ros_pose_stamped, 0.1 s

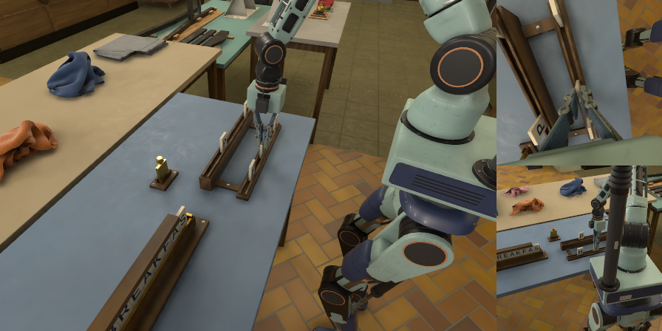R 442 22 70, 1 -1 -100, -99 -17 -1, 7. Base. Camera 149 693 612, 34 -67 -66, -88 -47 2
pose: {position: {x: 0.4419, y: 0.0222, z: 0.0697}, orientation: {x: 0.763, y: -0.646, z: 0.004, w: 0.000}}
gripper: {position: 0.0070}
base: {forward: 0.0000, left: 0.0000, turn_left: 0.000}

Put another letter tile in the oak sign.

pose: {position: {x: 0.4423, y: 0.0242, z: 0.0857}, orientation: {x: 0.764, y: -0.646, z: 0.004, w: 0.000}}
gripper: {position: 0.0000}
base: {forward: 0.0000, left: -0.0001, turn_left: 0.000}
